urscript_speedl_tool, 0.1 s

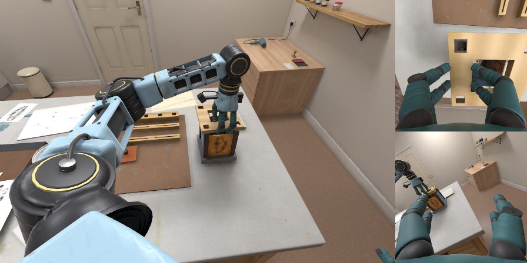R 381 376 64, 2 16 99, 90 43 -9, 112, tips 19 -66 131, 19 66 131, -19 66 131, -19 -66 131. L 83 423 461, -5 100 -2, -15 1 99, 33, tips 19 24 130, 19 -25 130, -19 -25 130, -19 24 130. Base. Head 45 45. Camera 622, 0 70 71, 100 0 0

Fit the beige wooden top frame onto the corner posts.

speedl(in_tool([0.000, 0.000, 0.000, 0.00, 0.00, 0.00]), a=5) # right
rq_move(0) # right
set_thumb([0.000, 0.000, 0.000]) # right
set_index([0.000, 0.000, 0.000]) # right
set_middle([0.000, 0.000, 0.000]) # right
set_ring([0.000, 0.000, 0.000]) # right
speedl(in_tool([-0.001, 0.001, 0.017, 0.00, 0.00, 0.00]), a=5) # left
rq_move(213) # left
set_thumb([0.000, 0.000, 0.000]) # left
set_index([0.000, 0.000, 0.000]) # left
set_middle([0.000, 0.000, 0.000]) # left
set_ring([0.000, 0.000, 0.000]) # left
set_base([0.000, 0.000, 0.00])
set_head([0.00, 0.00])
